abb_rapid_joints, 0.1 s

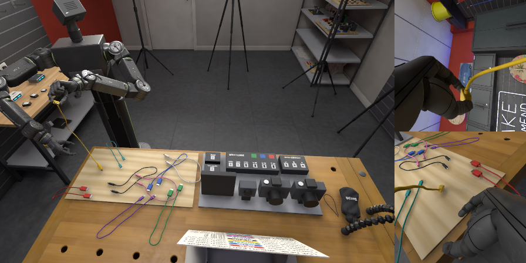R joints 90 35 -122 84 136 -20 21, 555 -57 98, -36 64 -68, 93 22 -28, 31, tips 13 9 105, 13 69 105, 5 36 63, -8 34 56, -17 33 50. L joints 57 26 -45 112 -2 -45 5, 628 35 440, 97 4 -23, -18 73 -66, 7, tips 13 -26 104, 13 -53 105, 5 -37 53, -9 -35 47, -18 -35 43. Torso joints 847. Base. Camera 1440 501 925, -73 9 -68, 16 99 -4
T_ROB_R: MoveAbsJ [90.0,34.6,-122.2,83.8,135.7,-19.8,20.8], vmax, fine, tool0;
T_ROB_R: g_MoveTo 30.6;
T_ROB_R: Set_thumb [12.7,9.5,104.5];
T_ROB_R: Set_index [13.0,69.2,105.2];
T_ROB_R: Set_middle [5.0,36.2,62.6];
T_ROB_R: Set_ring [-8.0,33.6,55.6];
T_ROB_R: Set_little [-17.5,32.8,50.4];
T_ROB_L: MoveAbsJ [57.0,25.7,-45.3,112.5,-2.0,-45.0,5.2], vmax, fine, tool0;
T_ROB_L: g_MoveTo 6.8;
T_ROB_L: Set_thumb [12.8,-25.6,104.3];
T_ROB_L: Set_index [13.2,-52.6,105.0];
T_ROB_L: Set_middle [5.3,-37.5,52.6];
T_ROB_L: Set_ring [-8.6,-35.1,46.9];
T_ROB_L: Set_little [-18.2,-34.6,42.8];
Set_torso [846.6];
Set_base [0.0,0.0,0.0];

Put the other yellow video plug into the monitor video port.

T_ROB_R: MoveAbsJ [90.2,35.0,-122.2,84.2,133.6,-20.4,26.8], vmax, fine, tool0;
T_ROB_R: g_MoveTo 31.0;
T_ROB_R: Set_thumb [12.7,9.4,104.5];
T_ROB_R: Set_index [13.0,69.4,105.3];
T_ROB_R: Set_middle [5.3,36.2,62.4];
T_ROB_R: Set_ring [-8.1,33.7,54.9];
T_ROB_R: Set_little [-17.3,32.8,50.5];
T_ROB_L: MoveAbsJ [57.4,25.6,-45.3,112.3,-1.5,-45.1,5.1], vmax, fine, tool0;
T_ROB_L: g_MoveTo 0.0;
T_ROB_L: Set_thumb [14.7,-44.2,97.9];
T_ROB_L: Set_index [15.9,-35.4,98.8];
T_ROB_L: Set_middle [5.3,-37.0,53.3];
T_ROB_L: Set_ring [-8.3,-34.8,47.1];
T_ROB_L: Set_little [-17.7,-34.1,43.2];
